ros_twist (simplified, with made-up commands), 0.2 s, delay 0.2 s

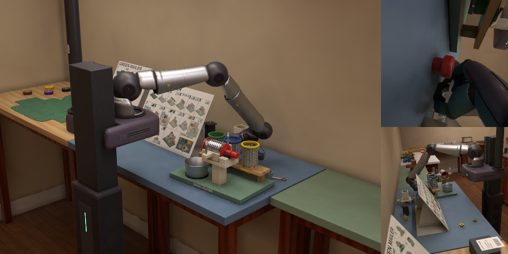R 508 -74 896, 20 79 -58, -97 24 0, 21, tips 15 20 124, 16 70 126, 6 44 70, -10 40 62, -21 40 56. Base. Camera -1100 -1537 1759, 66 68 -32, 72 -70 0

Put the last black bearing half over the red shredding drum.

twist: {linear: {x: 0.001, y: 0.001, z: 0.043}, angular: {x: 0.00, y: 0.00, z: 0.00}}
gripper: {position: 0.007}
thumb: {thumb_x: 0.000, thumb_y: 0.000, thumb_z: 0.000}
index: {index_x: 0.000, index_y: 0.000, index_z: 0.000}
middle: {middle_x: 0.000, middle_y: 0.000, middle_z: -0.007}
ring: {ring_x: 0.000, ring_y: 0.000, ring_z: -0.008}
little: {little_x: -0.001, little_y: 0.001, little_z: -0.006}
cmd_vel: {linear: {x: 0.000, y: 0.000}, angular: {z: 0.00}}
